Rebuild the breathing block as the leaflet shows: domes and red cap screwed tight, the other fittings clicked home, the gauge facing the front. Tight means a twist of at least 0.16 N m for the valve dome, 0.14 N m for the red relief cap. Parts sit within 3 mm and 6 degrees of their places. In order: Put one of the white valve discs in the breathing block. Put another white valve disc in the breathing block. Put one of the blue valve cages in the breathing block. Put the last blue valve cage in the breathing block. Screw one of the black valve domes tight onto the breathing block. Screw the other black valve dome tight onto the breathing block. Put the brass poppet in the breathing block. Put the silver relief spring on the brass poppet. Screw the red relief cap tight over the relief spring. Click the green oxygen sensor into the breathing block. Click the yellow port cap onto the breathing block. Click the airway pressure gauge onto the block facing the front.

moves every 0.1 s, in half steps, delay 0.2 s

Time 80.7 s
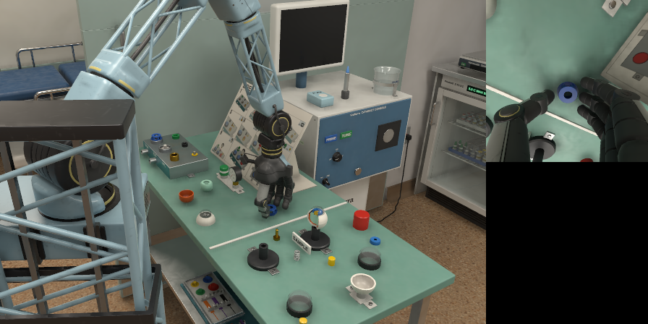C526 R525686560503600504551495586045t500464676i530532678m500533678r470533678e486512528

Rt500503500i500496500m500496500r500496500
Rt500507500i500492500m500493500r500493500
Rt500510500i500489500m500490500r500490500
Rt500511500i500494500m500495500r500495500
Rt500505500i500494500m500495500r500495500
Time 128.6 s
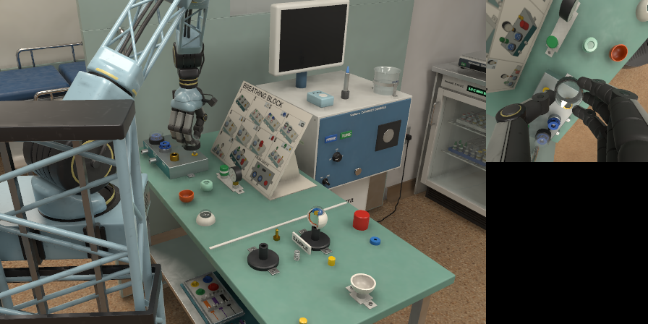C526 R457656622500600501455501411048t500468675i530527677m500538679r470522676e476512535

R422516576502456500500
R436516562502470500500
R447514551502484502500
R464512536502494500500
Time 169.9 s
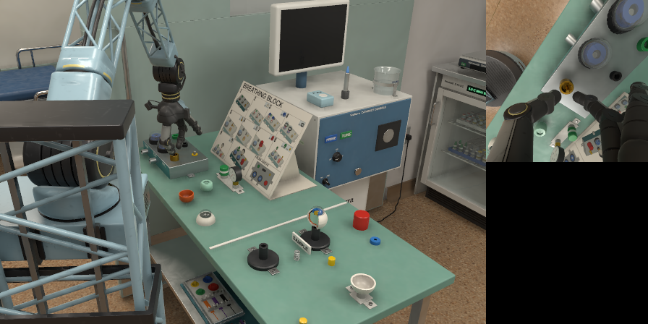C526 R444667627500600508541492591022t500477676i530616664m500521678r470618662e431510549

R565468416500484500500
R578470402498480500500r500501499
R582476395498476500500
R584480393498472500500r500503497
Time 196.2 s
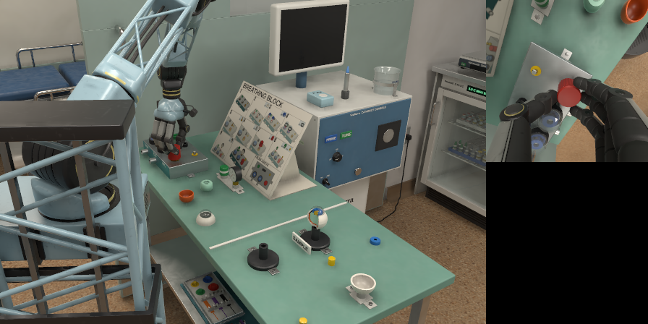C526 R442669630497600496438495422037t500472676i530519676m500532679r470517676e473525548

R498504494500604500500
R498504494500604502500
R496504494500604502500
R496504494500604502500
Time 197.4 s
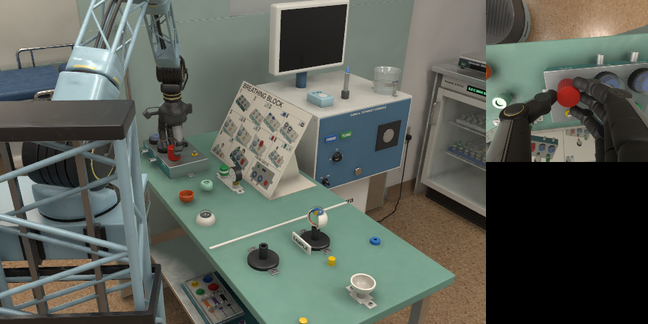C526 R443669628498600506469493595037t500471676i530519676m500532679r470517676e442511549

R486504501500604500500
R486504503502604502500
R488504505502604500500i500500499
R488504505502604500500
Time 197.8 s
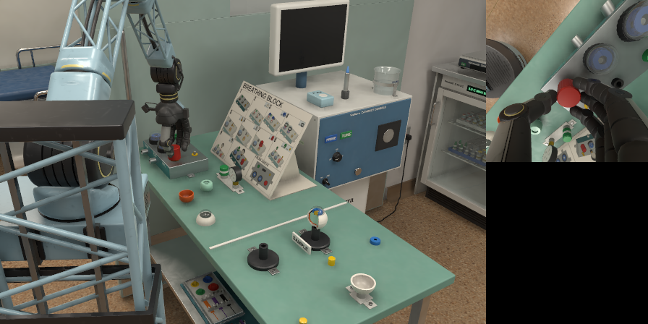C526 R443669627502600506539494592037t500471676i530518676m500532679r470517676e427511551

R488504507502604500500
R489502509502604500500
R491502512502604500500
R493504512502604500500
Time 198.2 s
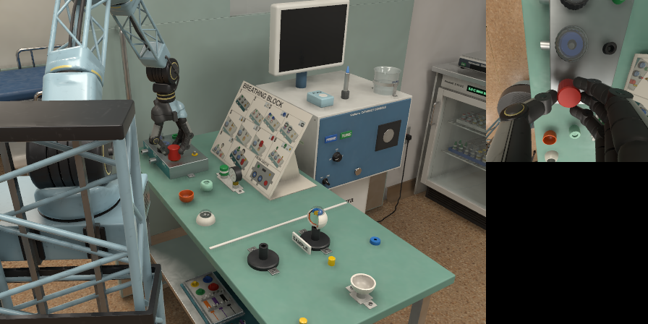C526 R442669627505600504590494544037t500472676i530519676m500533679r470517676e413514552

R493502512502604500500
R495502512500604500500
R497502510500602500500
R499502510500602500500
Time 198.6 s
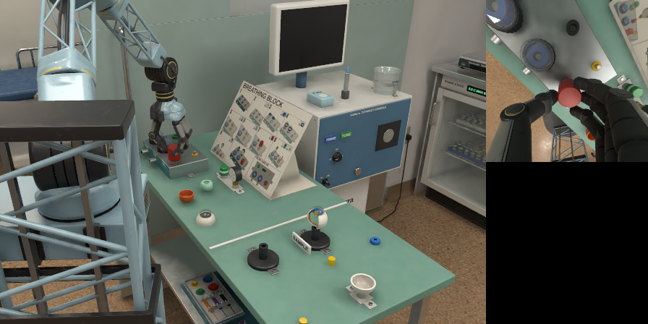C526 R441669628506600500596494474037t500473676i530520676m500533679r470517676e400519555

R500502508502604500500i500498500m500476493
R502502508502604500500
R502502506500604500500
R502502506500604502500
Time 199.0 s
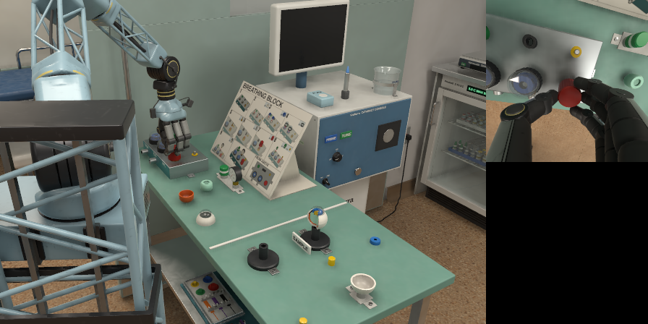C526 R441670629504600496556495417037t500473676i530520676m500534679r470517676e391526557

R502502504500598500500
R500502502502564500500
hold
hold
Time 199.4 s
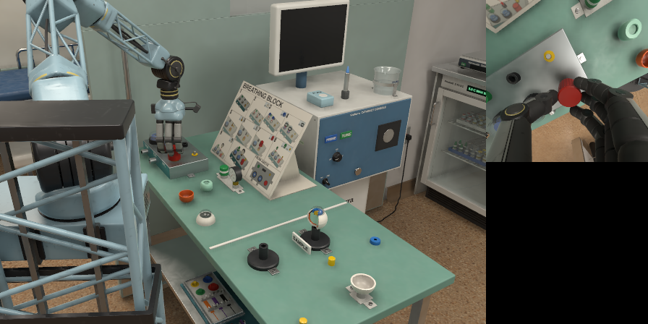C526 R442670629500600495489495401037t500473676i530520676m500533679r470517676e385532559

R498502502500500500500
hold
hold
Rt500506498i500499500m500488497
R498500500t500499500i500499500m500499500
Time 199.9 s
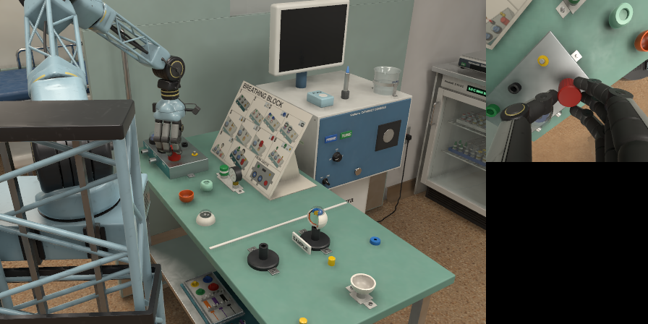C526 R442670629500600495477495403038t500472676i530520676m500534679r470517676e384533559

Ri500501500m500501500r500501500
R498498502500498502500
R498496502500488500500t500499500i500502500m500501500r500502500
R498494500500474500500i500502500m500501500r500502500
R496490498500446500500t500495500i500506500m500504500r500506501
R496490498500420500500t500492500i500513501m500507499r500514502
R498492500500404498500t500490500i500518501m500507499r500517502
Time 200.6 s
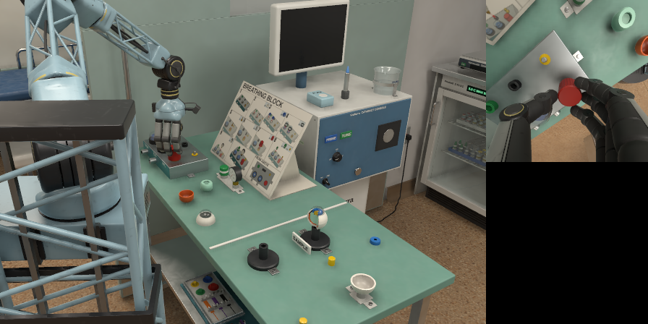C526 R442669630500600495482495402042t500471676i530522676m500536679r470518676e385532559

R498498498500402498500i500512501m500504499
R496498498500402498500i500505501m500500499
R498500496498402500500m500498499r500504500
R498498496498402500500m500497500
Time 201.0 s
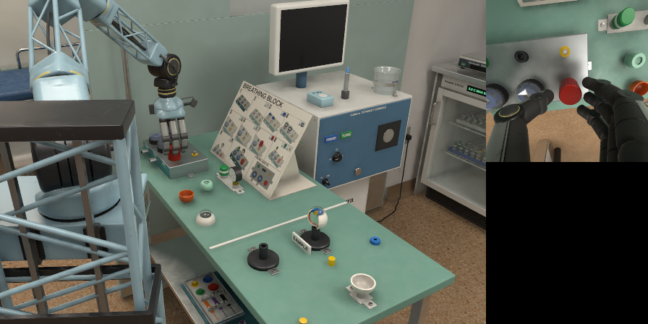C526 R441668629504600496544495410057t500462676i530537678m500542678r470534678e390526557

R500500494500404500500m500497500
R500500496500404500500m500497500
R502500494500404500500
R502500496500402500500
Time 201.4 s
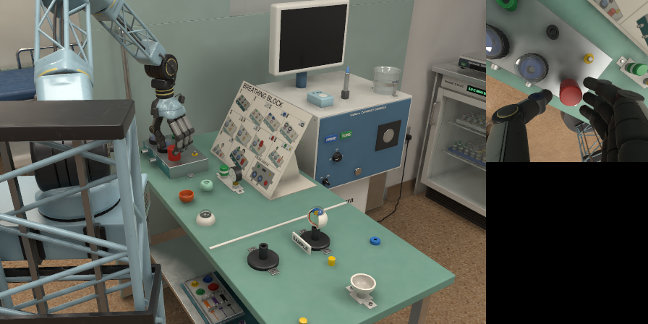C526 R440668629506600499591494458056t500460676i530538678m500540678r470537678e398520555

R502500496500402500500
R502498496500402500500
R502500496500404500500
R504500498500404500500
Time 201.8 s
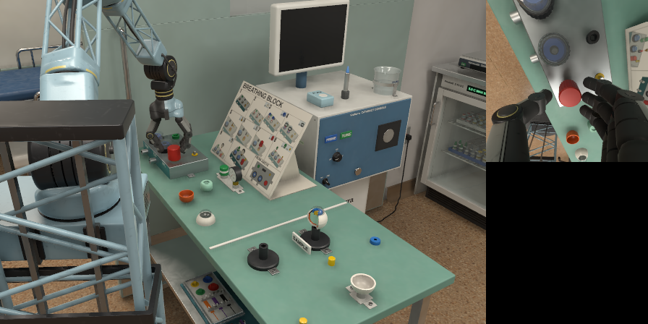C526 R441668628506600503597493525055t500460676i530538678m500538678r470538678e409514552

R504500498500402500500
R504500498500402500500
R504498498500402500500
R506498498500404500500
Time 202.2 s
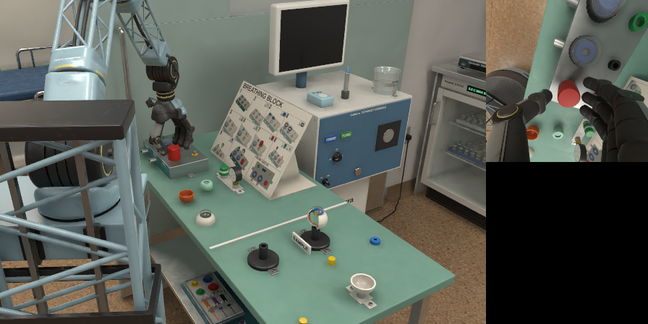C526 R441668628504600506559493580055t500460676i530538678m500538678r470538678e421511550

R506500500500404500500
R504502502500404500500
R504502502498402500500
R502500502498402500500
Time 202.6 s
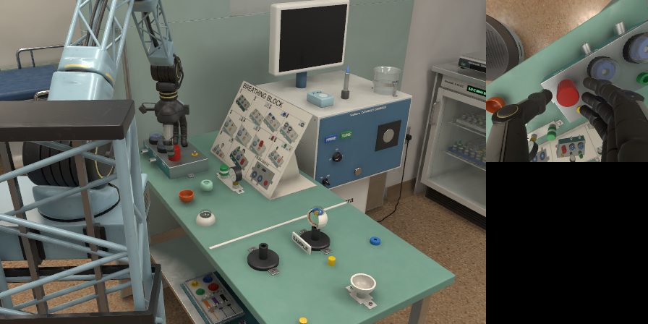C526 R442667628500600507495493600055t500460676i530538678m500538678r470538678e435510549

R504500502500402500500
R502498502500404500500
R502500504500404500500
R500500504500402500500
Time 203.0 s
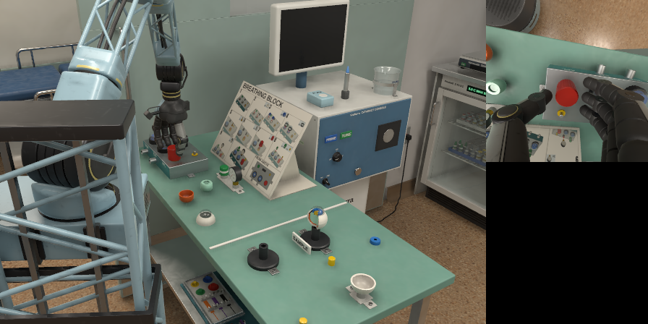C526 R442668628496600505433494574055t500460676i530538678m500538678r470538678e449512548

R500500504500402500500
R500500504498402500500
R498502504498404500500
R498502504500404500500
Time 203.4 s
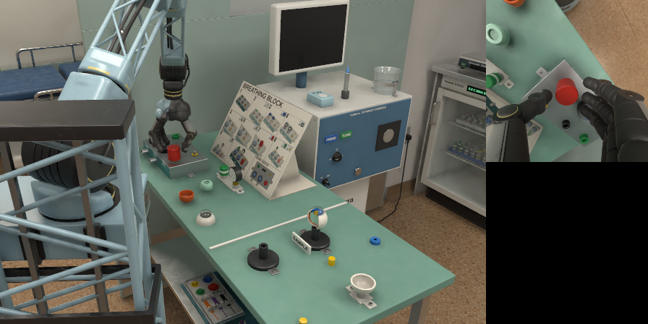C526 R443667629495600502401494515055t500460676i530538678m500538678r470538678e460516547

R498500502500402500500
R496500500500402500500
R496504502500402500500
R496508502500404500500
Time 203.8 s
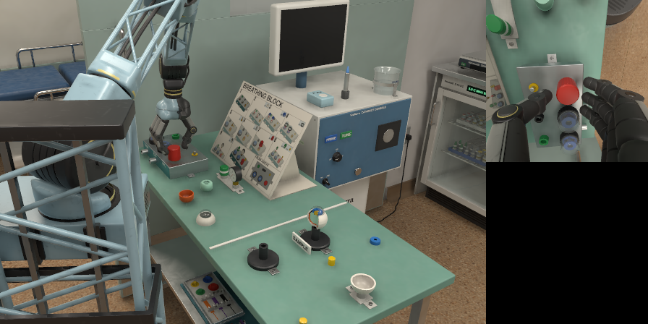C526 R442667629495600498414495450055t500460676i530538678m500538678r470538678e469521548

R496510500500406500500
R496510500500418500500
R498508500500436498500
R498504500500464498500
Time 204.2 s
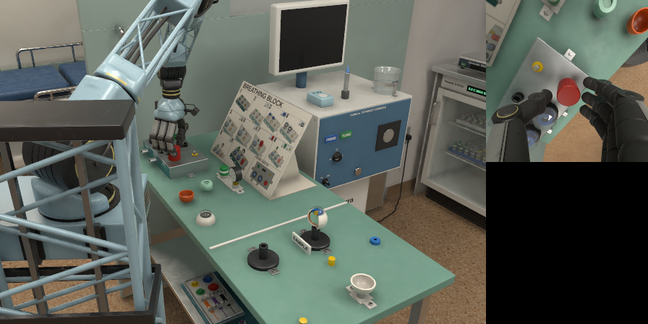C526 R442669629498600495464495407055t500460676i530538678m500538678r470538678e476527548

hold
hold
hold
Rt500502500i500498500m500499500r500499500
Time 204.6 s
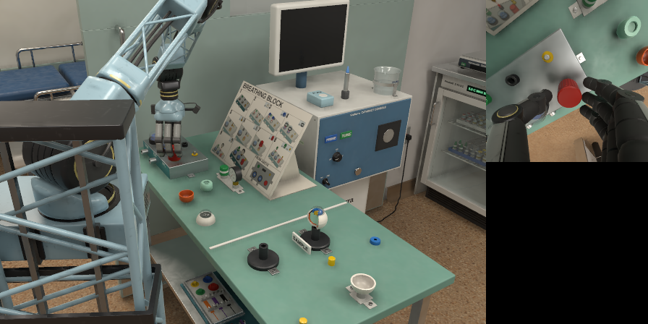C526 R441670629501600495494495400055t500460676i530538678m500538678r470538678e478530549

Rt500506500i500495500m500495500r500495500
Rt500509500i500491500m500492500r500492500
Rt500511500i500489500m500489500r500489500
Rt500501500i500498500m500501500r500498500
Rt500502499m500499500
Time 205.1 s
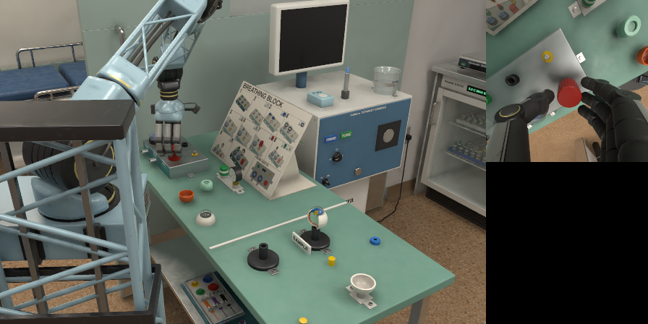C526 R441670629501600495493495400045t500466676i530532678m500534678r470532678e478529549

Rt500507497i500500499m500496499r500500499
Rt500514495i500495498m500492498r500495498
Rt500514495i500494498m500491498
Rt500514496i500492499m500488498r500492499
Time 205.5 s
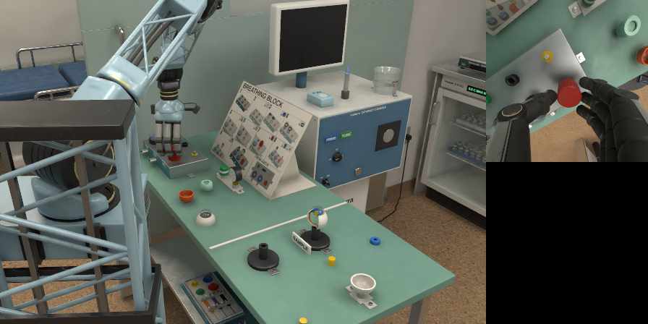C526 R441670629501600495493495400040t500471675i530530678m500534678r470530678e478529549

R500498498500506500500i500494499m500487497
R502498498500536500500m500486497
R504500498500570502500t500514496i500496499m500485497r500497500
R504500498500592502500
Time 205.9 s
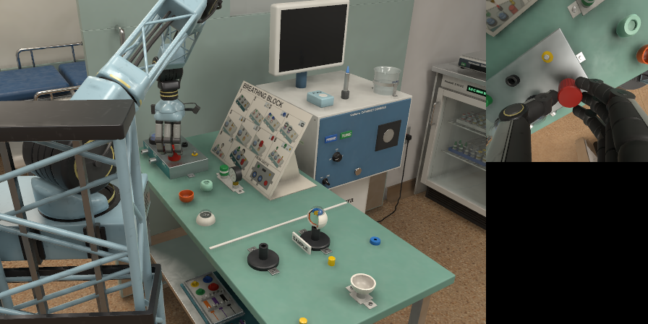C526 R441670630501600495490495401037t500474674i530523676m500534678r470522676e477530549

R504500496500598500500m500485497
R502500496500600500500
R500500494500600500500
R500500494500600500500
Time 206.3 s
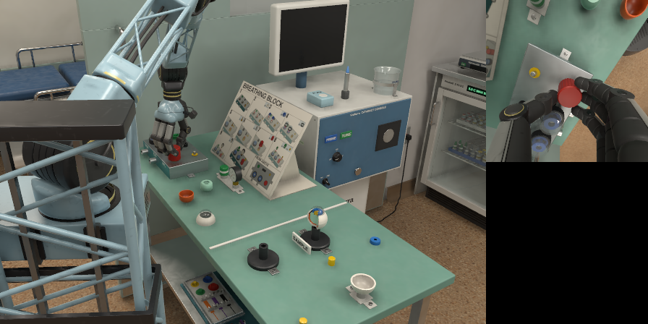C526 R442670630497600496434495425037t500473675i530522676m500533678r470520676e473526549

R500500492500598500500
R498500492500598502500
R496500492500600502500
R494500492500600502500
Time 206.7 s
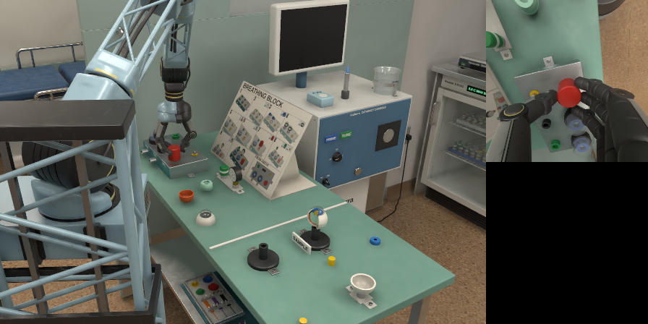C526 R443670630495600500402495483037t500473675i530521676m500533678r470520676e465520549

R492500494500598500500
R492500494500598500500
R490500493500600502500
R488500495500600502500
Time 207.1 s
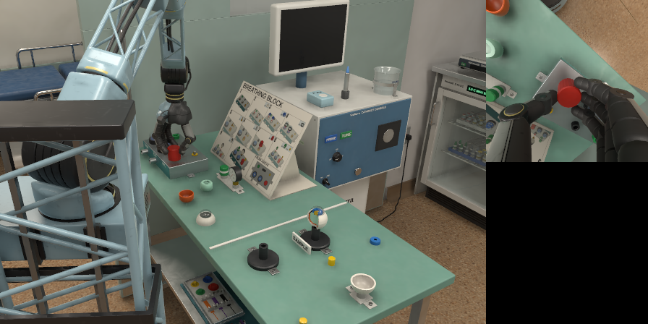C526 R444670629495600504413494548037t500473675i530521676m500533679r470520676e456516549

R488500495500598502500
R486500497500598500500
R486500499502598500500
R486500501502598500500
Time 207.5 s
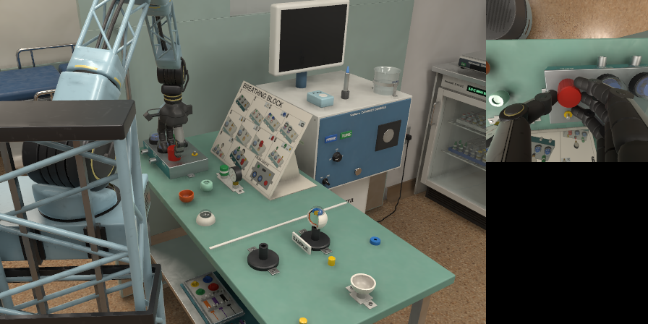C526 R444670628497600506463493593037t500473675i530521676m500533679r470520676e444512549

R486500501502598502500
R486500503500598502500t500516495i500499500
R486500505500598500500
R488500507502600500500
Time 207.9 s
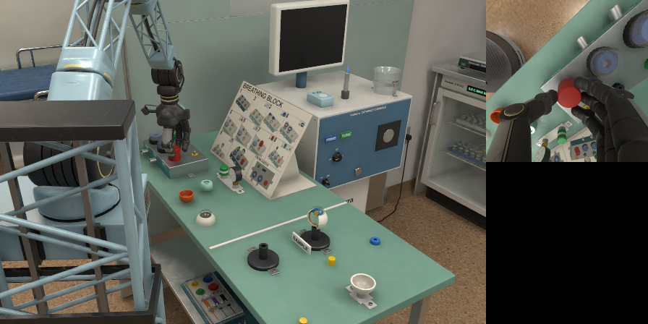C526 R443670627501600507529493595037t500473675i530521676m500533679r470520676e430511551

R487500509502600500500
R489500511502598500500
R491500512500598500500
R493500512502598500500t500514496m500483496
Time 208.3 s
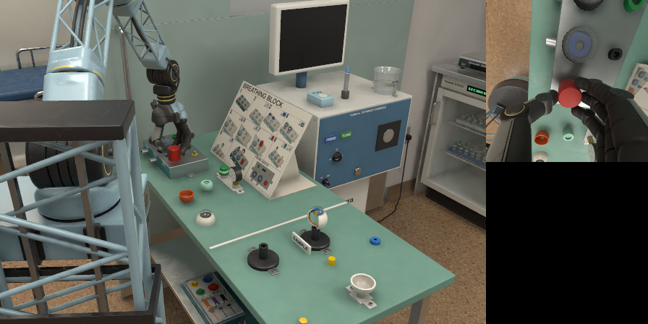C526 R442670627505600504583494555037t500474675i530521676m500534679r470520676e416513552

R495500512502598500500
R495500512502598500500
R497500512500598500500
R499500512500598500500
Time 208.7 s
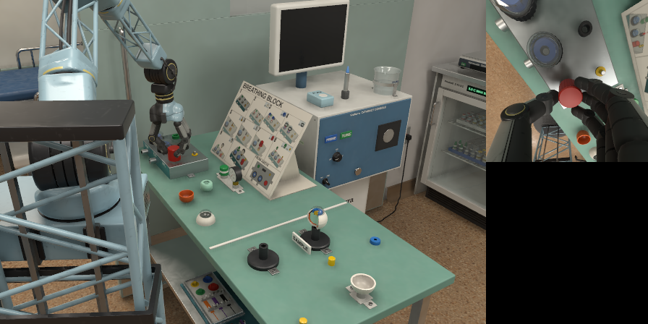C526 R441671627506600501599494491037t500475675i530522677m500535679r470520676e403518554

R501500510502598500500
R504500508502598500500
R504500508502598500500
R504500506500590500500
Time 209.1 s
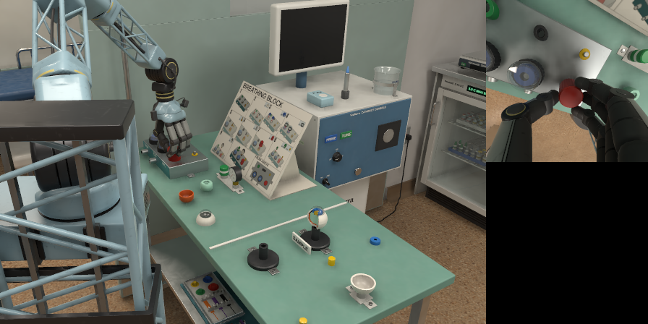C526 R440671628505600497572494431037t500475675i530522677m500535679r470520676e393524557

R504500504500578500500
R504500502502562502500
R502500500502550502500t500510496
R502500500500538500500t500512495i500497499m500481495
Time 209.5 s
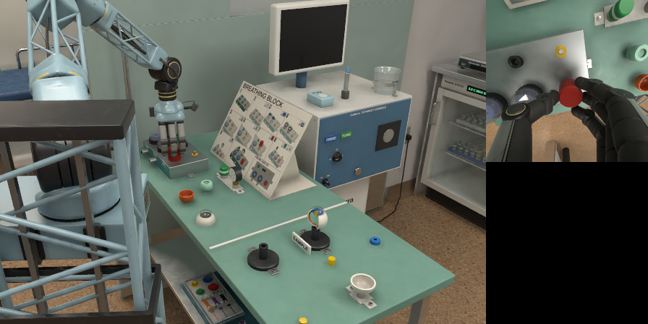C526 R441671629503600495521494403037t500475675i530522677m500535679r470520676e387530559

R500500500500528500500
R500500500500516500500m500482495
hold
hold
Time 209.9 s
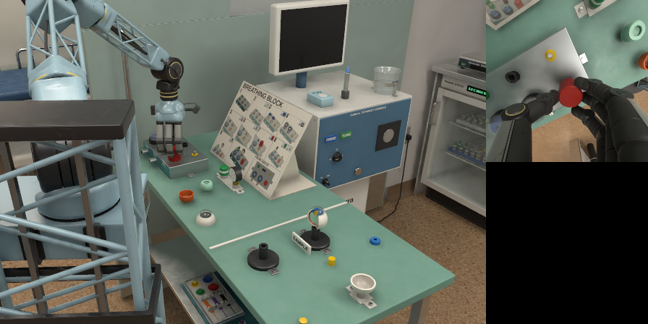C526 R441671630501600495498495400037t500475675i530521676m500535679r470520676e385532560

R500498498t500509497i500499500m500486497
Rt500503499i500499500m500495499
R500496498t500499500i500501500m500501500
Rr500501500
R498496500i500502500m500501500r500502500
R500494500500500500500t500500499i500502500m500501500
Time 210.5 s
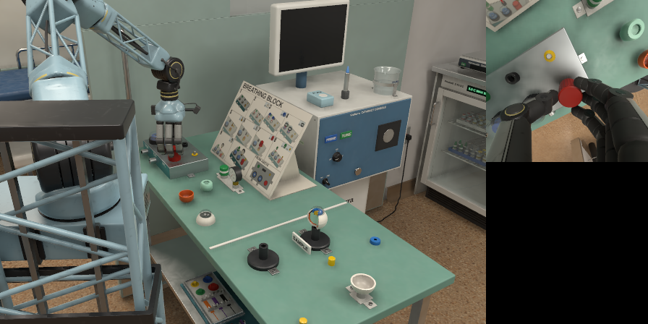C526 R441671629501600495498495400039t500473675i530520676m500536679r470520676e386532560

R500484500t500498500i500504500m500503500r500504500
R500474500t500492500i500510500m500507499r500510501
R500464500t500489500i500514500m500506499r500512501
R500462500t500491500i500510501m500502499r500510501
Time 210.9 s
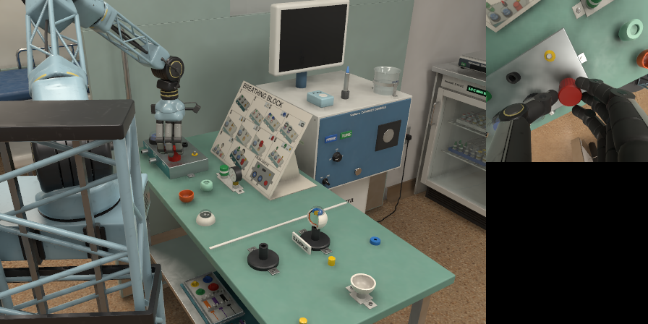C526 R441669629500600495497495400042t500472675i530524677m500537679r470522676e386532559

R500470500t500495500m500499499r500506501
R500480500i500501501m500497500r500503501
R500490500m500497500
R500494500m500496500
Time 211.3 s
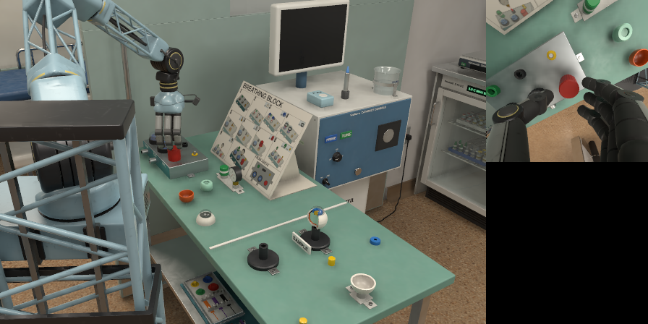C526 R441662629501600495497495400056t500462675i530535677m500542678r470533677e385528556

R500498500r500501500
Rm500496500
hold
Rm500498500
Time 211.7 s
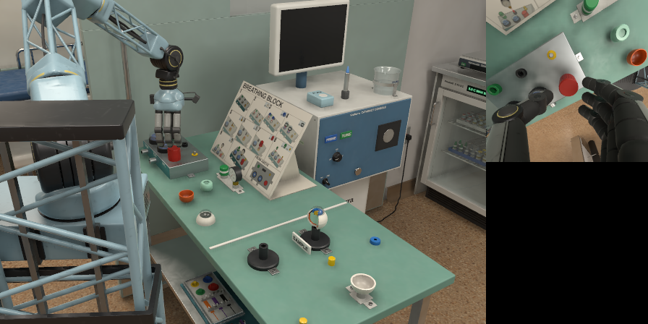C526 R441661629501600495497495400053t500462675i530536678m500538678r470535678e385527556

hold
Rt500497502i500505502m500503501r500505501
Rt500484505i500523503m500516504r500521503
Rt500464505i500555499m500535504r500552500
Rt500453500i500569488m500547500r500569489
Ri500559482m500540496r500560482
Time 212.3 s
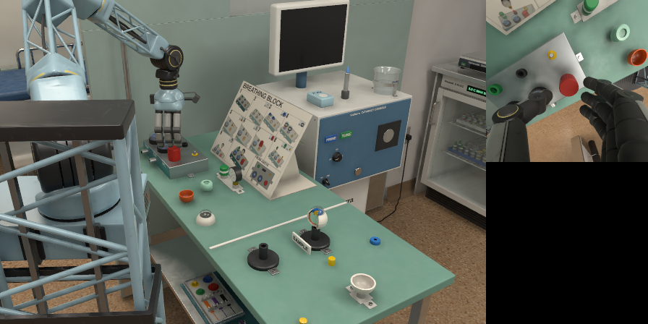C526 R441661630501600495497495400058t500459677i530541680m500539679r470541679e385527556

Ri500534483r500542478
Rt500486496i500516489m500510497
Ri500513490r500511491
Ri500509493r500506496
